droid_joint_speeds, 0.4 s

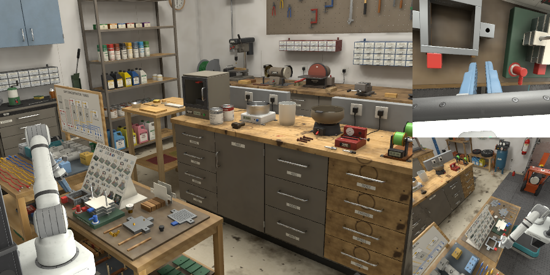R joints -68 44 83 -26 64 69, 363 520 123, 32 -26 -91, 17 -93 33, 13. Torso joints 418. Base. Camera -426 -1359 954, 68 68 -29, 70 -72 -5

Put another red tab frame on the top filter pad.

[0.19, 0.17, -0.40, 0.90, -0.18, -0.21, 0.89, 0.000, 0.000, 0.000, 0.000]
